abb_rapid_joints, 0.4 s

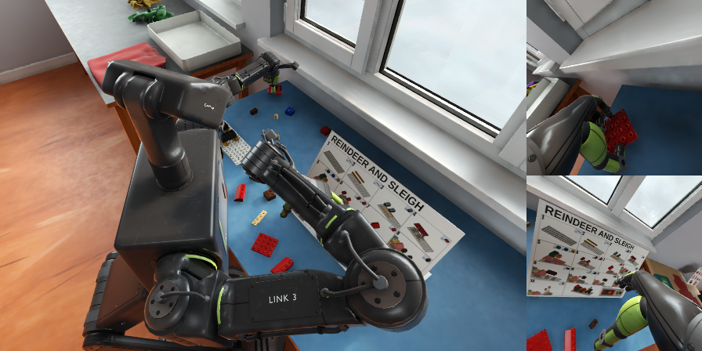R joints 114 12 -81 133 85 -103 119, 295 12 258, 0 0 -100, 100 0 0, 96, tips 15 -12 123, 21 106 124, 4 106 125, -13 107 122, -28 104 102. L joints 7 70 12 46 38 -60 45, 299 844 38, 1 1 -100, -14 -99 -1, 35, tips 15 -13 111, 15 -82 112, 6 -44 66, -10 -41 59, -22 -41 53. Torso joints 327. Base. Camera 169 -403 875, 3 66 -75, 100 -8 -2
T_ROB_R: MoveAbsJ [114.1,11.9,-81.3,132.7,84.6,-102.8,119.3], vmax, fine, tool0;
T_ROB_R: g_MoveTo 96.0;
T_ROB_R: Set_thumb [14.9,-12.0,123.1];
T_ROB_R: Set_index [21.1,105.6,124.2];
T_ROB_R: Set_middle [3.9,106.3,125.3];
T_ROB_R: Set_ring [-12.5,106.7,121.6];
T_ROB_R: Set_little [-28.2,104.3,102.2];
T_ROB_L: MoveAbsJ [6.6,70.5,11.9,46.2,38.2,-59.9,44.5], vmax, fine, tool0;
T_ROB_L: g_MoveTo 35.1;
T_ROB_L: Set_thumb [15.4,-12.6,111.1];
T_ROB_L: Set_index [15.0,-81.5,112.4];
T_ROB_L: Set_middle [6.2,-43.9,66.4];
T_ROB_L: Set_ring [-9.7,-41.4,59.3];
T_ROB_L: Set_little [-21.7,-40.8,53.4];
Set_torso [327.2];
Set_base [0.0,0.0,0.0];

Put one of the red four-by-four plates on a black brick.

T_ROB_R: MoveAbsJ [114.3,11.7,-81.2,132.8,84.8,-102.9,119.6], vmax, fine, tool0;
T_ROB_L: MoveAbsJ [6.6,70.6,12.1,45.9,38.5,-59.9,44.2], vmax, fine, tool0;
T_ROB_L: g_MoveTo 20.6;
T_ROB_L: Set_thumb [16.4,-27.5,108.2];
T_ROB_L: Set_index [17.8,-66.4,108.4];
T_ROB_L: Set_middle [6.3,-45.2,63.1];
T_ROB_L: Set_ring [-10.7,-43.2,56.0];
T_ROB_L: Set_little [-21.7,-41.9,51.0];
Set_base [-3.9,1.1,0.0];
